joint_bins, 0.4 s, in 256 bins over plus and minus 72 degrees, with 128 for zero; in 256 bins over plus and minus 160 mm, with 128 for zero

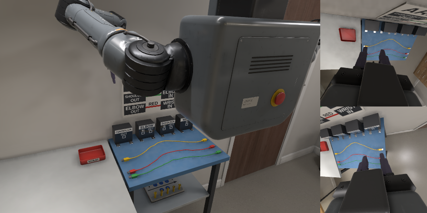R joints -35 108 25 116 -49 6 128, 478 -383 357, 34 22 -91, 6 -98 -21, 36. L joints 113 24 -116 76 -69 24 139, 617 163 416, 11 -14 -98, -8 -99 13, 37. Torso joints 672. Base. Camera -387 420 723, 82 -41 -40, -43 -90 5

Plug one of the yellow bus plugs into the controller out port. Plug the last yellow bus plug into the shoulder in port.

137 78 119 141 136 98 109 98 119 149 132 155 152 100 133 97 129 128 128 128
